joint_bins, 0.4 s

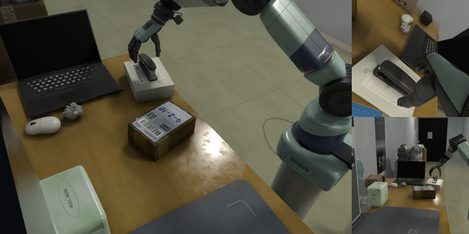R joints -29 52 -34 66 68 69 -97, 647 234 120, 0 0 -100, 21 98 0, 80, tips 15 -1 125, 21 95 125, 4 95 126, -12 95 122, -28 96 107. Camera -165 808 712, 54 -50 -67, -65 -76 4

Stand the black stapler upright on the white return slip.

118 98 118 144 116 140 136 224 128 128 128 128 128 128 128 128 128 128 128 128 128 128 128
